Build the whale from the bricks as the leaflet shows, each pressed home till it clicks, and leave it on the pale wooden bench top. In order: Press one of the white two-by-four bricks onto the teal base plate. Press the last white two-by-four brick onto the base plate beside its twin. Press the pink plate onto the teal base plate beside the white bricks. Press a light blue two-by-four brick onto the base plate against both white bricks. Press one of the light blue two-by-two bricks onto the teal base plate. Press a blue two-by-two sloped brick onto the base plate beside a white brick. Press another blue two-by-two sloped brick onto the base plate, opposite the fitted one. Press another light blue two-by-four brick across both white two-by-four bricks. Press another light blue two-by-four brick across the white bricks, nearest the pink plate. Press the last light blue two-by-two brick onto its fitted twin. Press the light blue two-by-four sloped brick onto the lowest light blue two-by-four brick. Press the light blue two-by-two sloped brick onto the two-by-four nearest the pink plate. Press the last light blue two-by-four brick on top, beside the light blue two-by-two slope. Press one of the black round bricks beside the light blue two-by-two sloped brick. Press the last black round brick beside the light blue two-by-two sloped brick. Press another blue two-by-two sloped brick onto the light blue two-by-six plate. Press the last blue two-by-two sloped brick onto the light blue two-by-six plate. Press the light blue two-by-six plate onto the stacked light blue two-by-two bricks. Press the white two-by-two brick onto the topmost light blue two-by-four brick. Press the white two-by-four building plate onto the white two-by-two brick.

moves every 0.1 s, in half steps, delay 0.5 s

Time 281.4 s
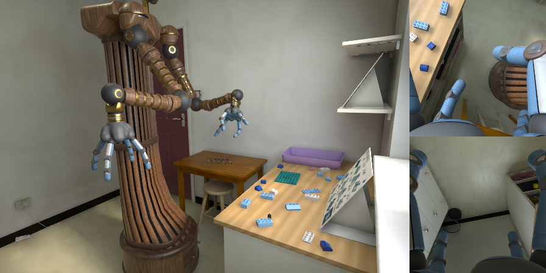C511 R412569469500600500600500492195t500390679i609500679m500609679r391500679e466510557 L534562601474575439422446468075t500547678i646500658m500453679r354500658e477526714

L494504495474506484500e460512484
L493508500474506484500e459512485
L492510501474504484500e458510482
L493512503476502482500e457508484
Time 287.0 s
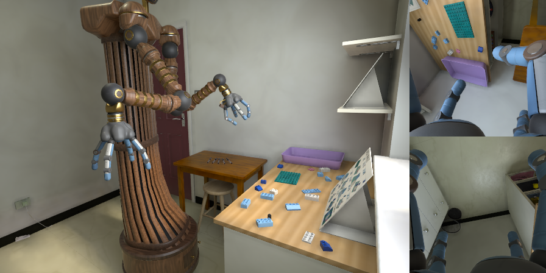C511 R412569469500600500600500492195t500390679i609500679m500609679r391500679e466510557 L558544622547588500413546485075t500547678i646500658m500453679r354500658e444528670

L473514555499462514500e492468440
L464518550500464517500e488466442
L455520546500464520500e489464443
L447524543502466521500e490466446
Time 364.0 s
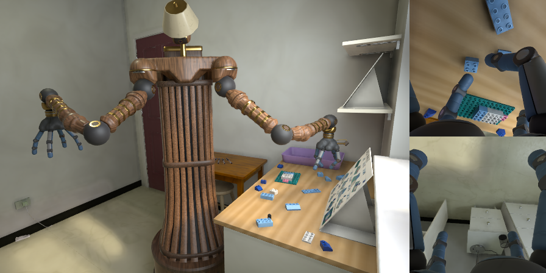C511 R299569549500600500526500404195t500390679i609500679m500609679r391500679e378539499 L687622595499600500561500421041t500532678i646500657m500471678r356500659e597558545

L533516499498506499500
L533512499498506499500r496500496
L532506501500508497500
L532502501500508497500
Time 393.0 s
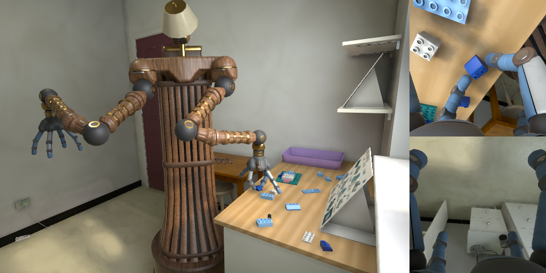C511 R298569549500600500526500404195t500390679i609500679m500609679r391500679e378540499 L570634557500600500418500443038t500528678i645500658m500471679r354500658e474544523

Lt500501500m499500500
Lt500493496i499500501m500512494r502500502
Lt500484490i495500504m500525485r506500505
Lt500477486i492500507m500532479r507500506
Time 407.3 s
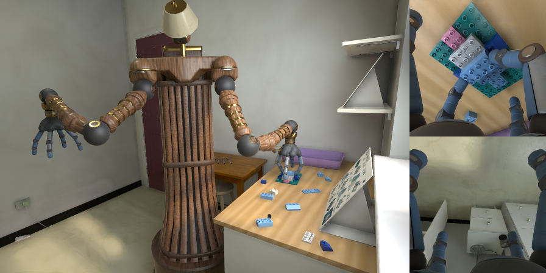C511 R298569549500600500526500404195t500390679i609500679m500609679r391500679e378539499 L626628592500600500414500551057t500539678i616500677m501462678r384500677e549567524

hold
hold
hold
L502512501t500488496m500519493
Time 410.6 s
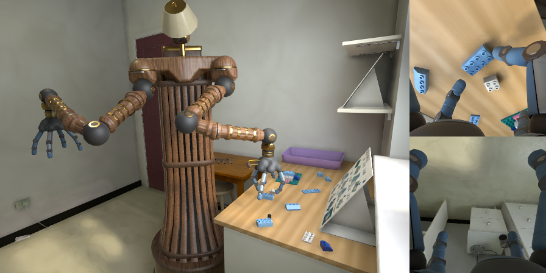C511 R298569549500600500526500404195t500390679i609500679m500609679r391500679e378539499 L575628530500600500413500549074t500547679i646500658m500453678r354500658e476533517

L502498504
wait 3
L502510501
L502520501
L503522502503500500500
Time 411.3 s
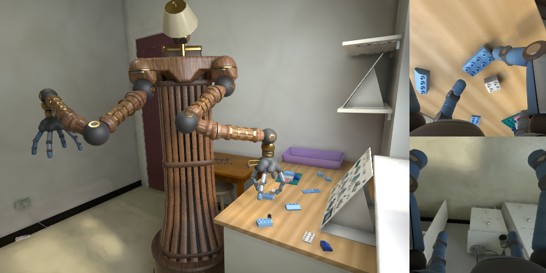C511 R298569549500600500526500404195t500390679i609500679m500609679r391500679e378539499 L575628530500600499413500549074t500547679i646500658m500453678r354500658e476533517

L502522501
L502518501
L500512503
L500506503
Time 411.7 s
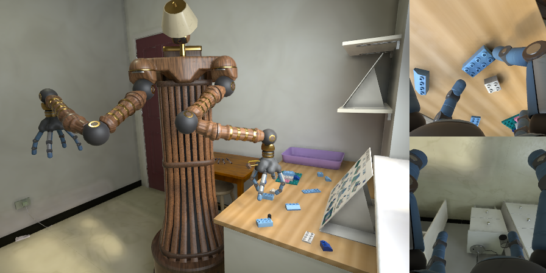C511 R298569549500600500526500404195t500390679i609500679m500609679r391500679e378539499 L576631530500600500413500549074t500547679i646500658m500453678r354500658e476534517

hold
hold
Lt500495500m500504500
hold
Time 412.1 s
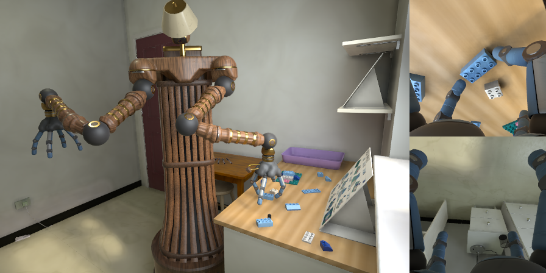C511 R298569548500600500526500404195t500390679i609500679m500609679r391500679e378539499 L576634530500600501413500549074t500547679i646500658m500453678r354500658e476536518

Lt500495500
Lt500495500m500504500
Lt500495500m500504500
Lt500495500m500504501
Lt500496498m500505498
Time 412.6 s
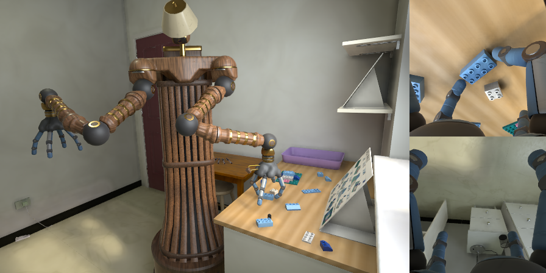C511 R298569549500600500526500404195t500390679i609500679m500609679r391500679e378539499 L576634530500600501413500549068t500543679i646500658m500456679r354500658e476537518

Lt500487494i495500505m500518492r505500505
Lt500479490i492500506m500530485r508500506
Lt500476488i492500506m500534483r508500506
Li492500506r508500506
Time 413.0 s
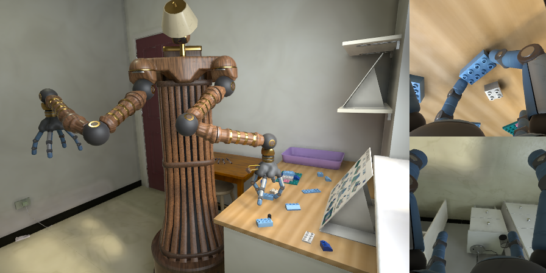C511 R298569549500600500526500404195t500390679i609500679m500609679r391500679e378539499 L575634530500600501413500549061t500539680i646500658m500459679r354500658e476537518

Lt500477489i492500506r508500506
Li492500505r508500505
Li492500505r508500505
Li492500505r508500505
L503494502i492500505r508500505
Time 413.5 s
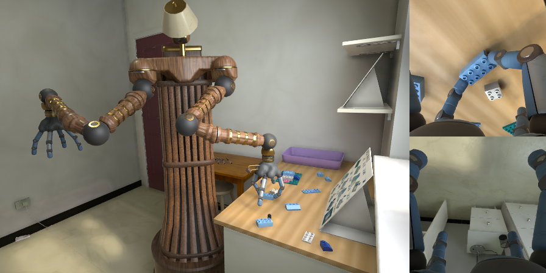C511 R298569549500600500526500404195t500390679i609500679m500609679r391500679e378539499 L576634530500600501413500549057t500537678i638500664m500460678r362500664e476537518

L503482502i491500505r509500505
L509470511i492500504r508500504
L520460524
L536460543i496500502r504500502e536502481
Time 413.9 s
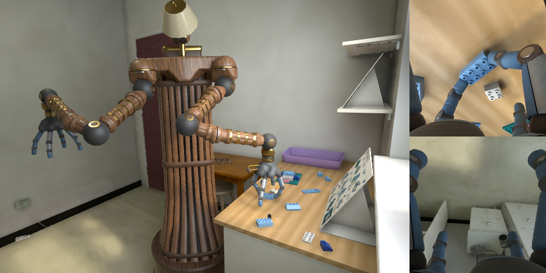C511 R298569549500600500526500404195t500390679i609500679m500609679r391500679e378539499 L576634530500600501413500549057t500537678i628500671m500460678r372500671e476537518

L554466566499502502500e562518476
L568472583e585536477
L577476595e602546482
L584480599e614552488
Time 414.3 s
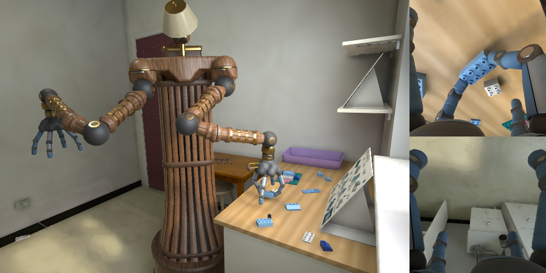C511 R298569548500600500526500404195t500390679i609500679m500609679r391500679e378539499 L577629531500600501413500549057t500537678i619500676m500460678r381500676e478535517

L582486601500502500500e622554499
L582492601e625554508
L582498601e626552517
L576502594e616546524
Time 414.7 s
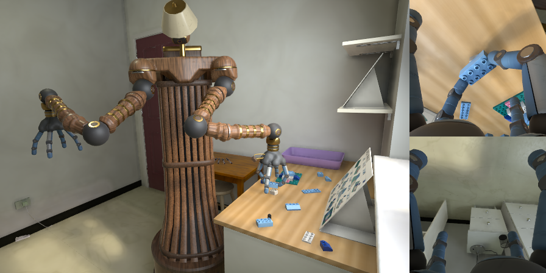C511 R298569548500600500526500404195t500390679i609500679m500609679r391500679e378539499 L589622546500600500413500550057t500537678i616500677m500460678r384500677e496542512

L565506581501502498500e595538529
L547508561
L531508539
L518506520
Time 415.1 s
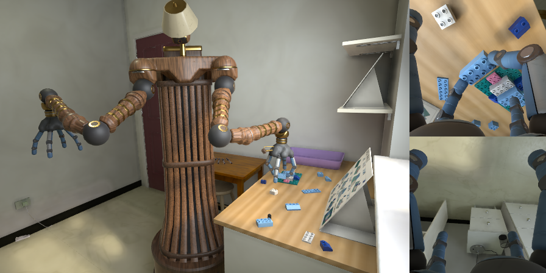C511 R298569549500600500526500404195t500390679i609500679m500609679r391500679e378539499 L607619568499600500414499551057t500537678i616500677m500460678r384500677e525555513

hold
L500500503
hold
hold
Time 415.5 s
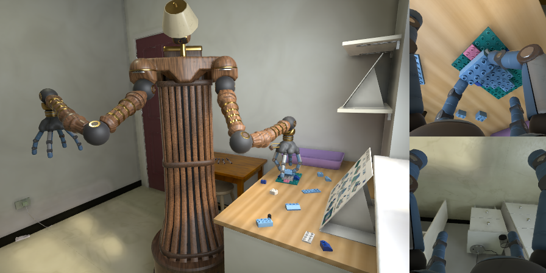C511 R298569549500600500526500404195t500390679i609500679m500609679r391500679e378539499 L620621584499600500414499552057t500537678i616500677m500460678r384500677e543561519

hold
hold
L500500500
hold
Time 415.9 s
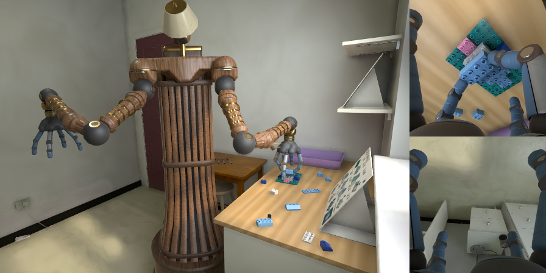C511 R298569548500600500526500404195t500390679i609500679m500609679r391500679e378539499 L622621585500600500414500552057t500537678i616500677m500460678r384500677e543562519

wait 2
L500504503
L500510503
L502518504
L504524505498500499500
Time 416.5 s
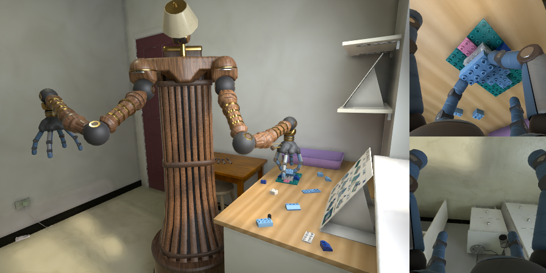C511 R298569549500600500526500404195t500390679i609500679m500609679r391500679e378540499 L621621585500600501414500552057t500537678i616500677m500460678r384500677e543562519

L502522504
L500514503
L502508501
L502506501
L502508501
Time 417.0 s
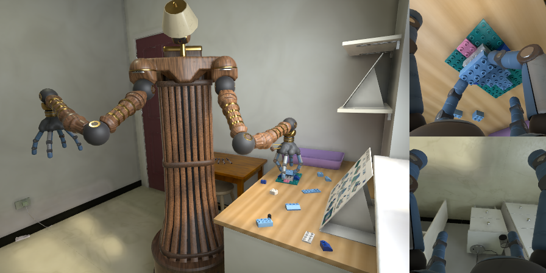C511 R298569549500600500526500404195t500390679i609500679m500609679r391500679e378540499 L621624585500600500414500552057t500537678i616500677m500460678r384500677e543563520

L502510501
L502514501
L502518501
L502522501
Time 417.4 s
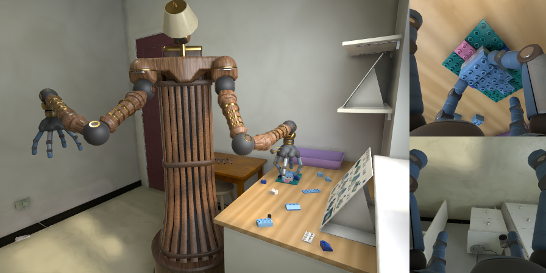C511 R298569549500600500526500404195t500390679i609500679m500609679r391500679e378539499 L622627586500600500414500551057t500537678i616500677m500460678r384500677e542564520

L502522501
hold
hold
hold
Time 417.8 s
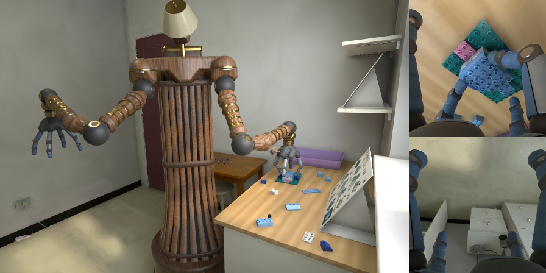C511 R298569549500600500526500404195t500390679i609500679m500609679r391500679e378539499 L622628586501600500414501551057t500537678i616500677m500460677r384500677e542564521

L502512501499500502500t500489496m500518494
L502506501t500499500m500501500
L502504501t500501500m500499500
L502502501t500501500m500499500
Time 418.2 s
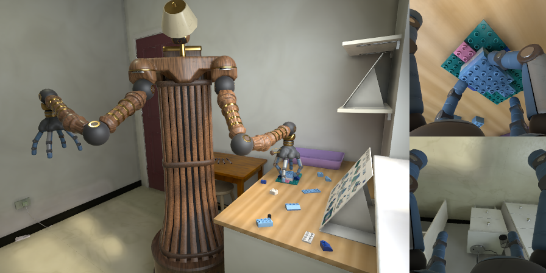C511 R298569549500600500526500404195t500390679i609500679m500609679r391500679e379540499 L622629586501600500414500552056t500536677i616500677m500460677r384500677e542564521

L502500501t500501499m500499500
L502496501t500502499m500498500e502492494
L500490503t500503500m500497500
L502482501t500502500
L503476502500498500500t500503501i510500495m500499501r490500495
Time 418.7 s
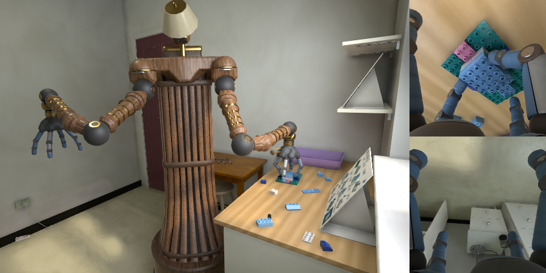C511 R298569548500600500526500404195t500390679i609500679m500609679r391500679e378540499 L622628586500600500414500552060t500538678i616500677m500458678r384500677e542564521

L506474505500492500500t500504501i517500491m500499501r483500491
L521480508500480500500i519500489r481500489
L538486512500468500500t500499501i522500484m500501501r478500484
L554492517499452502500t500492500m500507500
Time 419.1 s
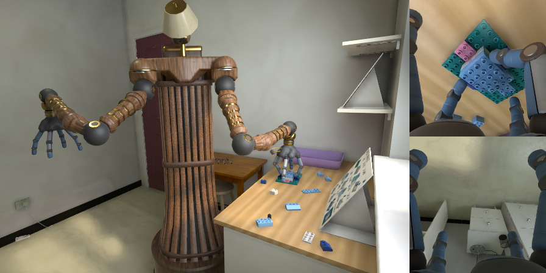C511 R298569549500600500526500404195t500390679i609500679m500609679r391500679e378540499 L622626585500600500414500552066t500541677i616500677m500456678r384500677e543563520

L570494519500438500500t500489500m500512500e585452492
L578498522502430501500t500489500m500513500e590446495
L582502522500428500500t500495498i499500500m500508497r500500501e588450504
L582506522501428498500t500499500i501500500m500501500r499500500e583454511
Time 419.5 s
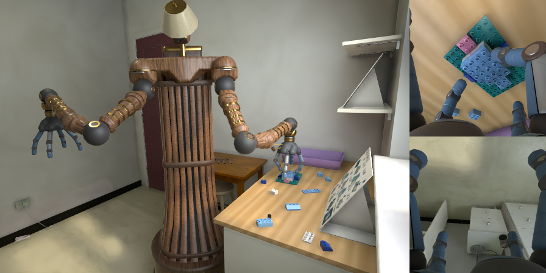C511 R298569549500600500526500404195t500390679i609500679m500609679r391500679e378540499 L625622586500600500409500542071t500545678i633500668m500455679r367500668e549560519

L582508522501428498500t500498499m500504498
L581510521501426498500t500490497i497500503m500515495r503500502
L580514523501426498500t500499501i501500500m500501501r499500499
L580516523501428498500t500496498i498500502m500507497r502500502e569466530
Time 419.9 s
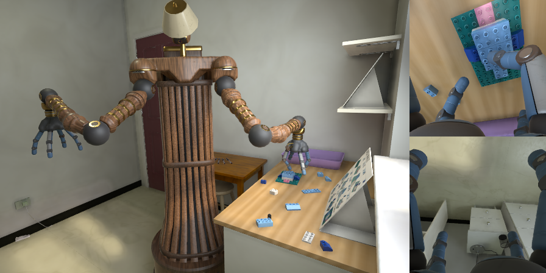C511 R298569549500600500526500404195t500390679i609500679m500609679r391500679e378539499 L640621590499600500400499495047t500533679i646500658m500466679r354500658e570549519

L579516520500430497500t500505503i502500498m500493504r498500498e565466532
L570514519500436497500m500495502r499500499e553476533
L557514516501446498500e541484529
L539512511501464498500e526490519
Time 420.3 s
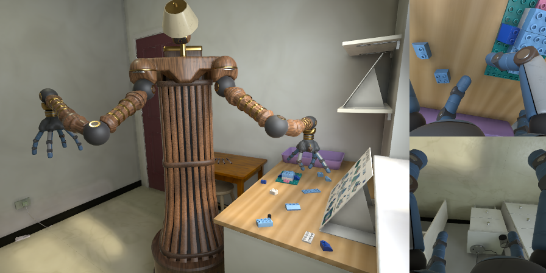C511 R298569549500600500526500404195t500390679i609500679m500609679r391500679e378539499 L659623595499600500419499442033t500527676i644500659m500475675r356500659e588541524

L524508505500480497500
L509504501500490497500
hold
hold
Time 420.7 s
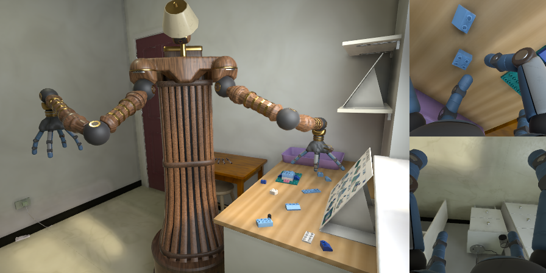C511 R299569549500600500526500404195t500390679i609500679m500609679r391500679e378539499 L675627599499600500458499409041t500531679i645500658m500470678r355500658e602535532

L498498503
hold
hold
L497498500
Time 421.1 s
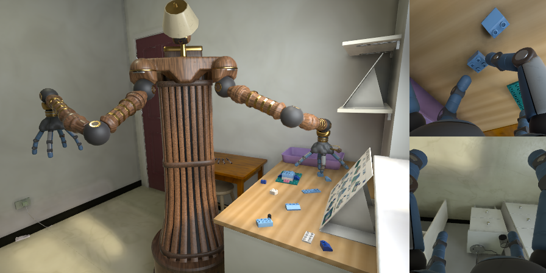C511 R299569549500600500526500404195t500390679i609500679m500609679r391500679e378540499 L680628600499600499472499404043t500531679i646500657m500469679r354500657e604534534

hold
hold
hold
L499508502
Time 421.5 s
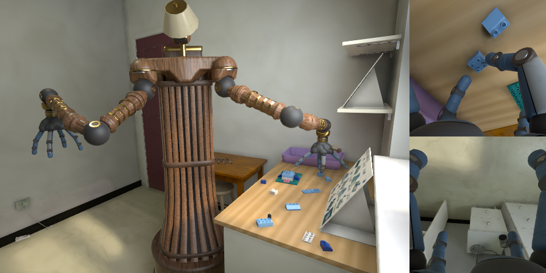C511 R299569549500600500526500404195t500390679i609500679m500609679r391500679e378540499 L680628600500600500472500404043t500531679i646500657m500469679r354500657e604534534

L498516503
L498520503
L499520502
L498516499
L497510500
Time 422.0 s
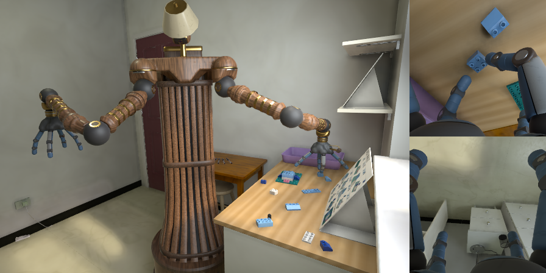C511 R298569549500600500526500404195t500390679i609500679m500609679r391500679e378540499 L680629600500600500472500404043t500531679i646500657m500469679r354500657e604534534

L499504502
hold
hold
Lt500496499m500502500
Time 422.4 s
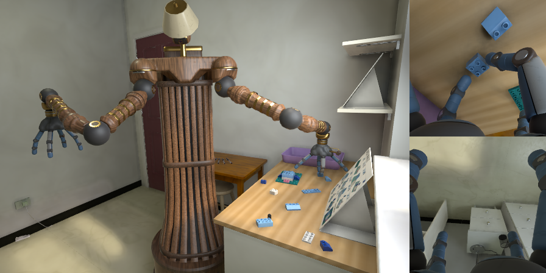C511 R299569549500600500526500404195t500390679i609500679m500609679r391500679e378540499 L679633600500600500472500404043t500531679i646500657m500469679r354500657e604537535

Lt500494499m500504500
Lt500494500m500504500
Lt500496500m500505500
Lt500496500m500505500
Lt500495500m500505500
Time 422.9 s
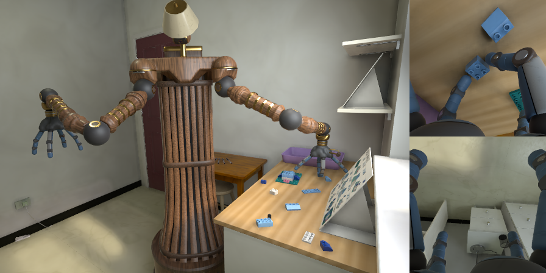C511 R299569549500600500526500404195t500390679i609500679m500609679r391500679e378540499 L679634600500600500472500404042t500531679i646500657m500469679r354500657e604537535

Lm500505500
Lt500499499i498500502m500502499r502500502
Li496500503r503500503
L499494502i495500504m500502498r505500504
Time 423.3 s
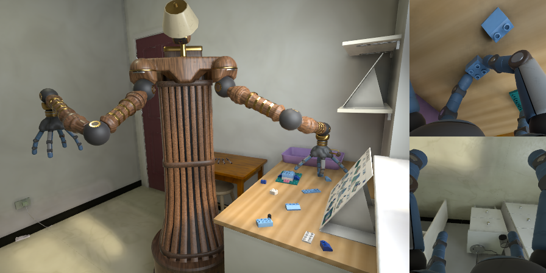C511 R299569549500600500526500404195t500390679i609500679m500609679r391500679e378540499 L679634600500600500472500404031t500524679i646500657m500474679r354500657e604537535

L499488502
L499480502
L499476502i498500502r501500501
L499482502
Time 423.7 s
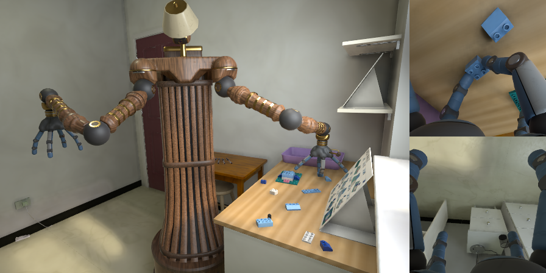C511 R298569549500600500526500404195t500390679i609500679m500609679r391500679e378540499 L679634600500600500472500404029t500523679i645500658m500475680r355500658e604537535

hold
hold
hold
L499488502t500494497i499500501m500509496r501500501e499490494
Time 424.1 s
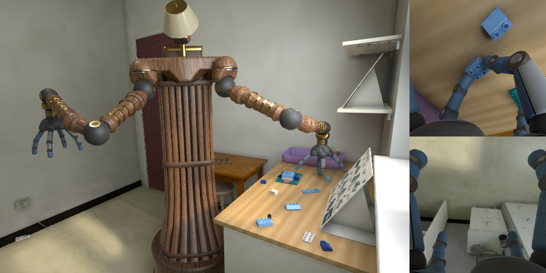C511 R299569549500600500526500404195t500390679i609500679m500609679r391500679e378540499 L679631600500600500472500404029t500524679i641500661m500475679r359500662e604536534

L493476503500502500500t500486493i495500504m500520489r505500504e497486490
L478472504500504500500t500478487i492500506m500531480r508500506e488488482
L457476508500506500500t500478486i492500506m500532479r508500506e478496476
L430482516500512500500i492500505r508500505e465504470
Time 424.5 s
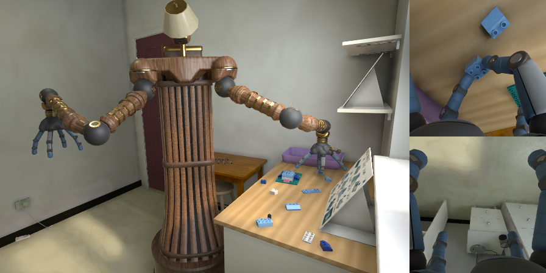C511 R299569549500600500526500404195t500390679i609500679m500609679r391500679e378540499 L679630600500600500472500404029t500524679i640500663m500475679r360500662e604536534

L406490521500516500500t500479487i492500505r508500505e456512466
L387498527502518501500i492500505r508500505e447520464
L380500527500520503500i492500505r508500505
L389504524499518502500
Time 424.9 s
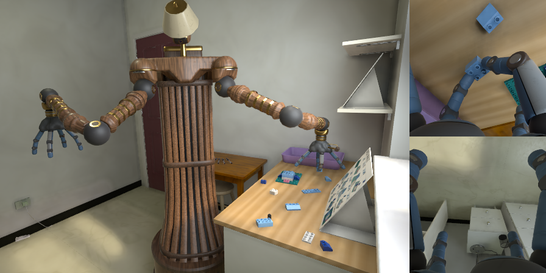C511 R299569549500600500526500404195t500390679i609500679m500609679r391500679e378540499 L675625601500600500469500405025t500521678i633500668m500477678r366500667e602533531

L409508521499514502500
L437508516500510503500
L463506510500506503500
L484504506
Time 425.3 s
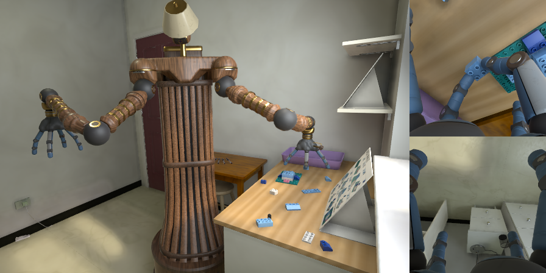C511 R298569549500600500526500404195t500390679i609500679m500609679r391500679e378540499 L648624607501600500455500411025t500521677i623500674m500477678r377500674e590537524

L496502502e501494498
hold
hold
hold
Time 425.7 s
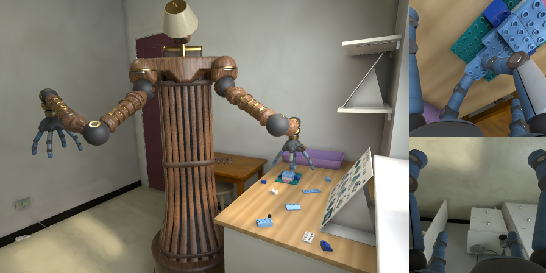C511 R298569549500600500526500404195t500390679i609500679m500609679r391500679e378540499 L637625609501600500449501414025t500521677i621500676m500477678r379500675e583542522

hold
L500504500
L500510500
L499510502
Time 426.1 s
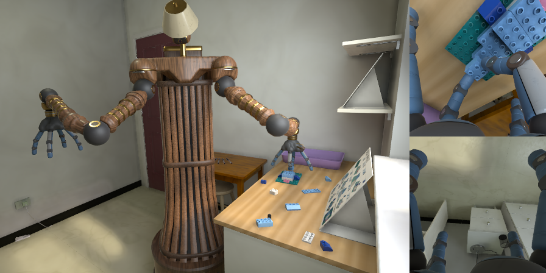C511 R298569549500600500526500404195t500390679i609500679m500609679r391500679e378539499 L636625609500600500449500414025t500521677i621500676m500477678r379500675e584542521

L499506502
L499506502
L500510503
L500512503
L499512502
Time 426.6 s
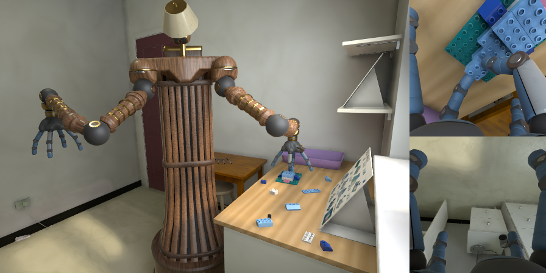C511 R298569549500600500526500404195t500390679i609500679m500609679r391500679e378539499 L636627609500600500449500414025t500521677i621500676m500477678r379500675e583543522

L499510502
hold
hold
L500506503t500489494m500517491
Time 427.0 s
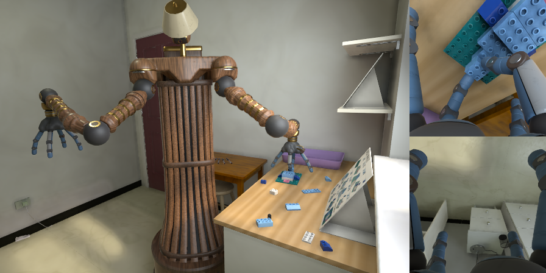C511 R298569549500600500526500404195t500390679i609500679m500609679r391500679e378539499 L636628609500600500449500414025t500521677i621500676m500477678r379500675e583543522

L500504503t500499500m500501500
L499502502t500501500m500499500
L500500500t500501500m500499500
L500498503t500502499m500499499
L500496503t500502499m500498499
L499488502t500503499m500497499
L498478499t500502500m500498500
